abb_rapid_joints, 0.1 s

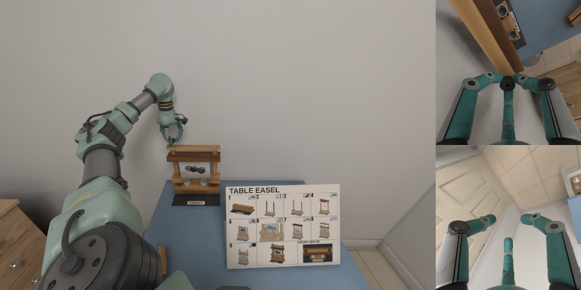R joints 122 69 -101 119 120 -117 12, 474 -408 397, 43 -23 -87, 31 95 -10, 51, tips 0 -33 146, 29 16 147, -29 17 146. L joints 104 84 -82 69 136 -140 87, 357 684 337, 2 3 -100, -65 -76 -4, 22, tips 0 18 146, 17 -10 146, -17 -10 146. Torso joints 375. Base. Head 48 31. Camera 85 68 694, 57 64 -51, 74 -67 0
T_ROB_R: MoveAbsJ [122.4,68.7,-100.8,118.9,120.0,-116.6,12.5], vmax, fine, tool0;
T_ROB_R: g_MoveTo 50.6;
T_ROB_R: Set_thumb [0.0,-33.0,146.4];
T_ROB_R: Set_index [28.7,16.4,146.6];
T_ROB_R: Set_middle [-29.3,16.8,146.1];
T_ROB_L: MoveAbsJ [104.1,83.9,-82.4,69.4,136.1,-140.2,87.2], vmax, fine, tool0;
T_ROB_L: g_MoveTo 21.7;
T_ROB_L: Set_thumb [0.0,17.8,146.3];
T_ROB_L: Set_index [16.6,-9.9,146.0];
T_ROB_L: Set_middle [-16.8,-9.7,145.9];
Set_torso [375.3];
Set_base [0.0,0.0,0.0];
Set_head [48.0,30.8];

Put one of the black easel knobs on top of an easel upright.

T_ROB_R: g_MoveTo 50.4;
T_ROB_R: Set_thumb [0.0,-33.1,146.3];
T_ROB_R: Set_index [28.7,16.3,146.0];
T_ROB_R: Set_middle [-29.4,17.4,146.4];
T_ROB_L: MoveAbsJ [103.5,84.1,-82.5,69.4,135.4,-139.0,86.2], vmax, fine, tool0;
T_ROB_L: g_MoveTo 6.9;
T_ROB_L: Set_thumb [0.0,9.6,142.8];
T_ROB_L: Set_index [5.9,-3.7,141.0];
T_ROB_L: Set_middle [-6.0,-4.4,140.9];
Set_head [47.8,30.8];
